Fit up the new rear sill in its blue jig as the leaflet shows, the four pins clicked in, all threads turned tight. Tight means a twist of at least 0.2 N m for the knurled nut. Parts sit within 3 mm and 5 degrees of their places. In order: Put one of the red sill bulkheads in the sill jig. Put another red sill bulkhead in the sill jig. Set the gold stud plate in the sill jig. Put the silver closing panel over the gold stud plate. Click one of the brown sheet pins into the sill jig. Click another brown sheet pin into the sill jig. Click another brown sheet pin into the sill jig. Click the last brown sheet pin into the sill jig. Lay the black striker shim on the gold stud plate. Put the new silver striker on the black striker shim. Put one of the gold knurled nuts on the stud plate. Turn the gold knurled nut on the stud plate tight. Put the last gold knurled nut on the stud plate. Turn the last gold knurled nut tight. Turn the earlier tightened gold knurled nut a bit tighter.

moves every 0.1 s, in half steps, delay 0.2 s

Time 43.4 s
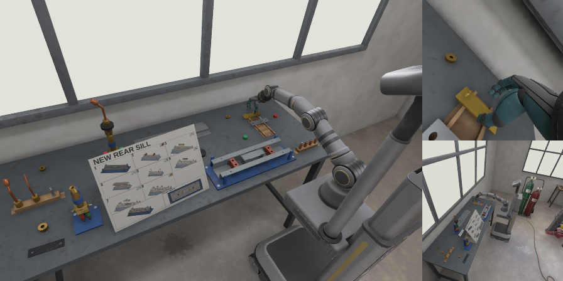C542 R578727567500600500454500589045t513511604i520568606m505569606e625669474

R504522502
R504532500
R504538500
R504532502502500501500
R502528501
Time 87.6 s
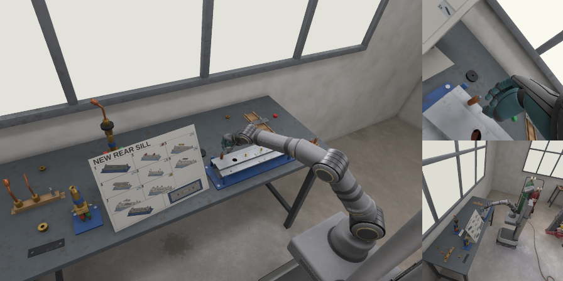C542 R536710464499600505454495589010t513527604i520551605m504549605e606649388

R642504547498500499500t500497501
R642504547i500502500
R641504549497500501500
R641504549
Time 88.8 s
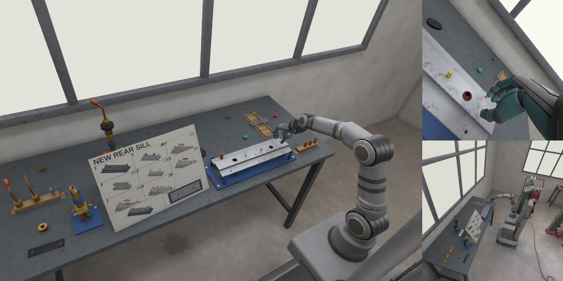C542 R602711487500600501454499589025t512521605i520558605m505558605e637636394

R640504548
R633504544498500499500
R621506540
R600516534
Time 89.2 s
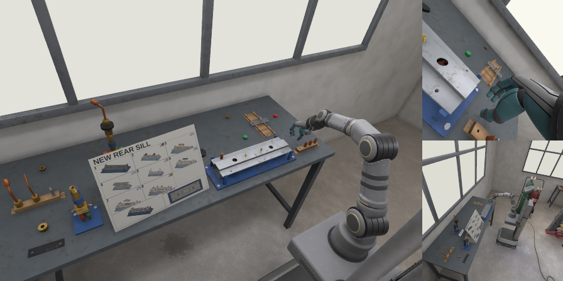C542 R624712494500600501454499589025t512521605i520558605m505558605e644638398

R577530526
R548538516
R523540508
R507528504500500500500
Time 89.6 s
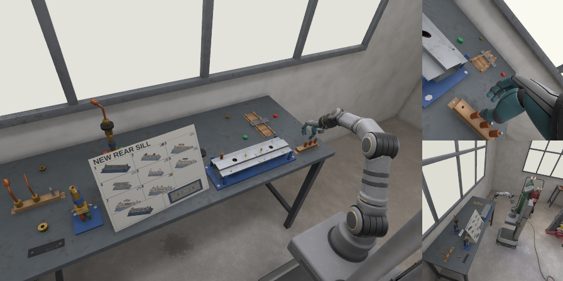C542 R640715500500600500454500589025t512521605i520558605m505558605e649641404

hold
hold
hold
hold
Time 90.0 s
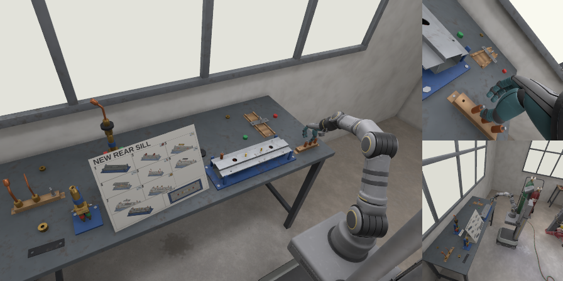C542 R642719500500600500454500589025t512521605i520558605m505558605e651643406

hold
hold
R498500499
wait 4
R501512503t500499500i500501500m500501500
R503526504500498500500
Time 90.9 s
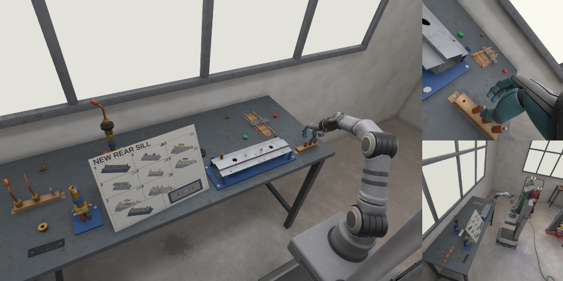C542 R642719500500600500454500589025t512521605i520558605m505558605e651642406

R503538504
R504540502
R502534501
R500526500
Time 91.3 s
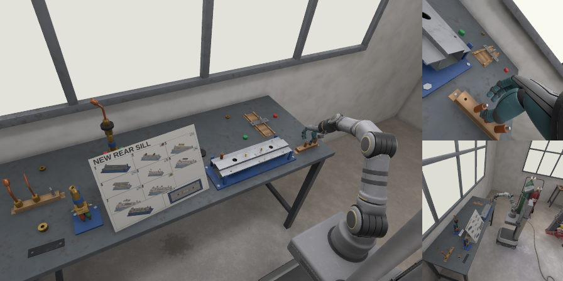C542 R642723501500600500453500588026t512520605i520559605m505559605e651643408

R500516500
hold
hold
hold
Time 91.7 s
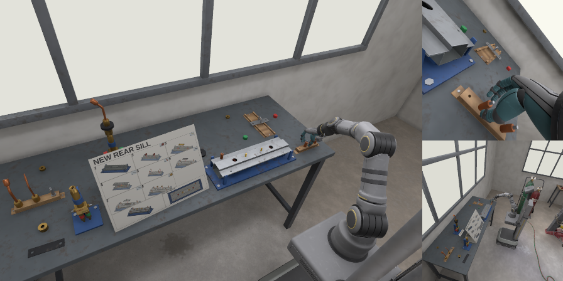C542 R642727501500600500453500588026t512520605i520559605m505559605e652645409

Rt500504500i500497500m500498500
R500500500t500506500i500495500m500496500
Rt500506500i500495500m500496500
Rt500505500i500495500m500495500
Rt500505500i500495500m500495500
Rt500505500i500495500m500495500
